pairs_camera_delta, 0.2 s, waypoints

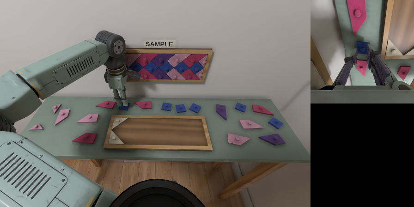R -139 -19 643, 0 67 74, -7 74 -67, 25. Base. Camera 510, 0 -67 -74

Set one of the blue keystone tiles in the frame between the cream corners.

position x=-1 y=+13 z=+13 rotation rx=+0.1 ry=+0.8 rz=+0.6 | base forward=+0 left=+0 turn_left=+0.0
